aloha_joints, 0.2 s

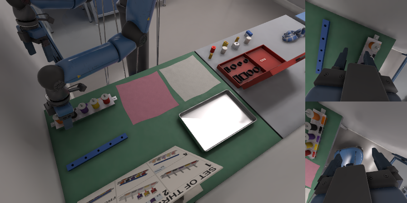R joints 3 -21 135 1 -100 -3, 344 -228 1022, 25 0 -97, 0 -100 0, 94. L joints -21 14 85 2 -83 -6, 543 26 946, 23 -13 -96, -46 -89 1, 50. Torso joints 831. Base. Camera 661 440 1530, -49 -19 -85, -40 92 2
[-0.371, 0.238, 1.482, 0.039, -1.453, -0.103, 0.54, 0.058, -0.367, 2.358, 0.012, -1.743, -0.055, 1.00, 0.831, 0.000, 0.000, 0.000]

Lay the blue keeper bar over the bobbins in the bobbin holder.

[-0.272, 0.277, 1.393, 0.053, -1.485, -0.243, 0.55, 0.059, -0.367, 2.359, 0.012, -1.743, -0.055, 1.00, 0.831, 0.000, 0.000, 0.000]
